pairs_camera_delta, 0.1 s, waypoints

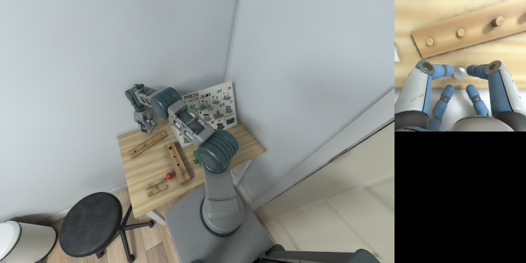R -322 -29 970, 0 62 78, -95 -25 19, 43, tips 0 -31 158, 30 0 158, 0 31 158, -31 0 158. Base. Head -28 52. Camera 793, 0 -62 -79

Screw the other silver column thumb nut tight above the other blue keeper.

position x=+0 y=+3 z=+3 grip=+1 thumb thumb_x=+0 thumb_y=+0 thumb_z=+0 index index_x=+0 index_y=+0 index_z=+0 middle middle_x=+0 middle_y=+0 middle_z=+0 ring ring_x=+0 ring_y=+0 ring_z=+0 | base forward=+0 left=+0 turn_left=+0.1 | head pan=+0.1 tilt=+0.0
